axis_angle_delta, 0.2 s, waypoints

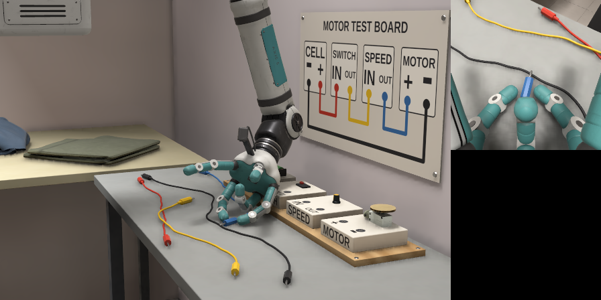R 408 -133 19, -65 -51 -57, 1 74 -67, 90, tips 0 -119 127, 111 -36 129, 11 14 147, 13 -17 93, -18 -6 147. Base. Camera -41 -1259 383, 35 91 -20, 93 -36 -1

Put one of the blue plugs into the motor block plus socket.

position: 0.5 0.1 0.4; rotation: -0.25 0.83 -0.51 3.0; gripper: 9.0; thumb: 0.0 0.0 0.0; index: 0.0 0.0 0.0; middle: -0.1 -0.1 -0.1; ring: 0.0 0.0 0.0; little: 0.1 -0.1 -0.1
base: 0.0 0.0 0.0
